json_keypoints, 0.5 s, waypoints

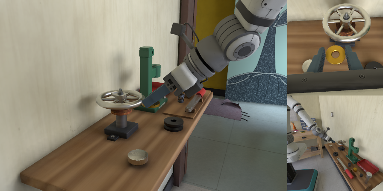R 596 -11 121, 69 32 -65, 42 -91 0, 41. Camera 214 382 314, 68 -66 -32, -69 -72 0
{"arm": {"points": [512.6, -49.7, 199.1, 582.8, 16.3, 121.5, 608.3, -38.8, 121.4]}}

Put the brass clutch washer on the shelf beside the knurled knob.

{"arm": {"points": [506.1, -50.4, 116.6, 578.7, 10.2, 38.4, 599.7, -35.9, 38.6]}}
